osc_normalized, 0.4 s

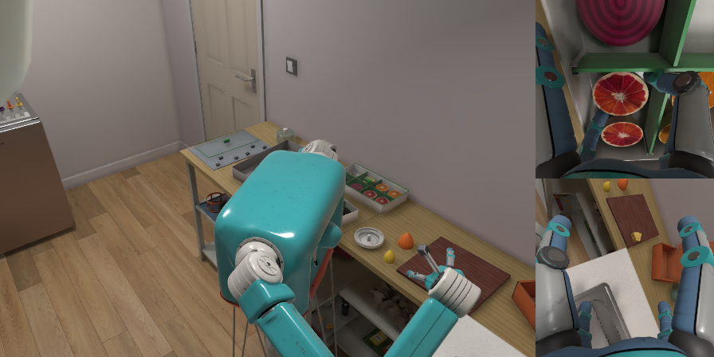R 425 -96 410, -4 77 -64, 100 3 -4, 126, tips 0 -73 123, 72 0 123, 0 72 123, -72 0 123. L -94 688 35, -5 -1 -100, 11 -99 1, 58, tips 0 35 124, 90 0 114, 0 -37 124, -90 0 114. Base. Camera 363 -915 1172, -34 77 -54, 92 39 -3

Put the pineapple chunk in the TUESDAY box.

[0.000, 0.000, 0.000, 0.000, 0.000, 0.000, -1.00, 0.000, 0.000, 0.000, 0.000, 0.000, 0.000, 0.000, 0.000, 0.000, 0.000, 0.000, 0.000, 0.002, -0.002, 0.058, 0.000, 0.000, 0.000, 0.03, 0.000, 0.000, 0.000, 0.000, 0.000, 0.000, 0.000, -0.008, 0.000, 0.000, 0.000, 0.000, 0.000, 0.000, 0.000]
